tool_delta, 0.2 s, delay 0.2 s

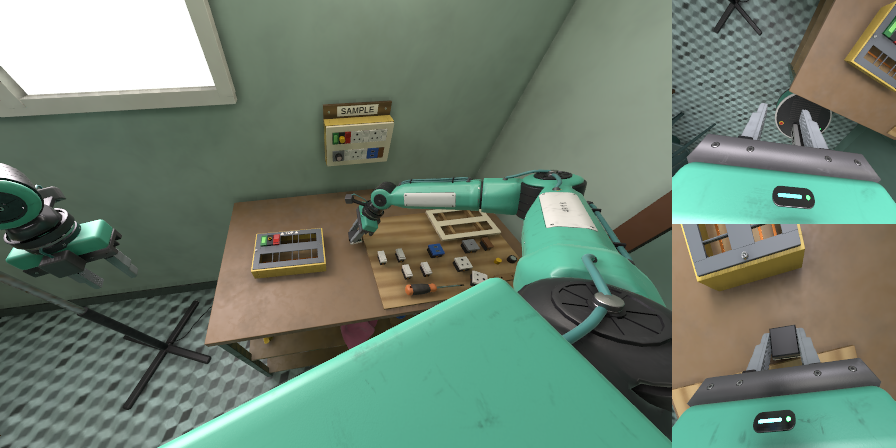R 67 653 519, -41 91 -2, -5 0 100, 37. L -434 397 212, -1 100 -1, 92 1 40, 48. Base. Head -24 49. Camera 713, 0 75 66, 100 0 0

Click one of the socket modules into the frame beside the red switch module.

R473509484500466500490 L500500500500500500500 B500500500 E501500
